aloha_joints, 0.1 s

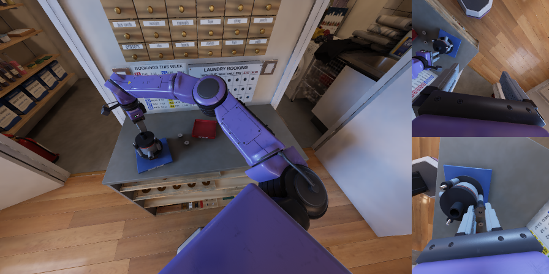R joints 107 10 61 52 89 98 -84, 639 -104 164, 0 0 -100, 100 -3 0, 24. L joints 152 -1 14 48 43 -133 60, 540 172 483, 0 0 -100, 0 100 0, 94. Torso joints 779. Base. Head -40 50. Camera 109 -49 630, 49 -41 -77, -64 -77 0
[2.657, -0.024, 0.245, 0.831, 0.757, -2.316, 1.055, 1.00, 1.872, 0.183, 1.069, 0.904, 1.561, 1.711, -1.460, 0.26, 0.779, 0.000, 0.000, 0.000, -0.697, 0.880]

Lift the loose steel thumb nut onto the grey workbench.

[2.658, -0.024, 0.244, 0.832, 0.757, -2.316, 1.055, 1.00, 1.872, 0.178, 1.069, 0.896, 1.560, 1.720, -2.113, 0.00, 0.779, 0.000, 0.000, 0.000, -0.695, 0.880]
